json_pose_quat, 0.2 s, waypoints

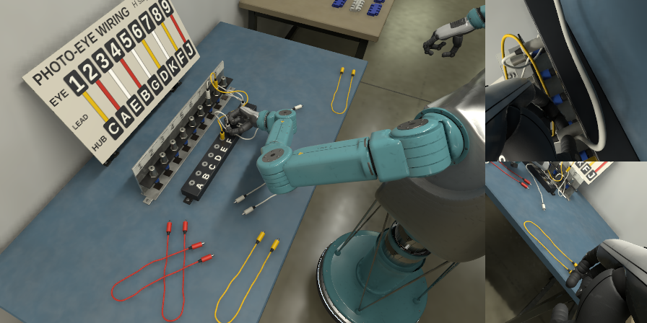R 387 -321 192, 0 0 -100, 70 72 0, 14, tips 17 26 106, 17 67 108, 6 44 74. L 579 402 49, 24 90 -38, -97 24 -4, 1, tips 17 -35 105, 19 -57 108, 7 -45 63. Base. Camera -135 737 909, 52 -30 -80, -50 -87 0
{"right": {"position": [0.387, -0.321, 0.192], "rotation": [0.001, -0.377, -0.926, -0.001], "gripper": 0.014, "thumb": [0.017, 0.026, 0.106], "index": [0.017, 0.067, 0.108], "middle": [0.006, 0.044, 0.074]}, "left": {"position": [0.579, 0.402, 0.049], "rotation": [0.450, -0.519, 0.647, 0.331], "gripper": 0.001, "thumb": [0.017, -0.035, 0.105], "index": [0.019, -0.057, 0.108], "middle": [0.007, -0.045, 0.063]}, "base": [0.000, 0.000, 0.000]}

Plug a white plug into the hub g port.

{"right": {"position": [0.386, -0.320, 0.193], "rotation": [0.002, -0.380, -0.925, -0.001], "middle": [0.006, 0.043, 0.073]}, "left": {"position": [0.577, 0.402, 0.049], "rotation": [0.449, -0.518, 0.647, 0.333], "gripper": 0.000, "thumb": [0.020, -0.053, 0.096], "index": [0.023, -0.039, 0.096], "middle": [0.007, -0.045, 0.064]}}
